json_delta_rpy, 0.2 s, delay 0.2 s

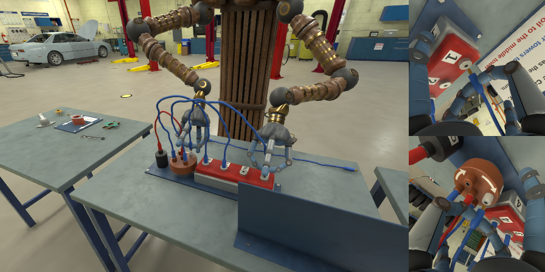R 718 -47 135, 63 4 -78, -6 100 0, 10, tips 0 -15 162, 115 0 177, 1 14 161, -127 0 173. L 761 279 137, 63 -1 -77, 1 100 0, 10, tips 0 15 161, 116 0 177, 1 -15 161, -116 0 177. Base. Camera 1316 283 592, -79 -34 -51, -39 92 -2

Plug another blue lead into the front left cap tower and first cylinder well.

{"right": {"grip": 0.00}, "left": {"grip": 0.00}}
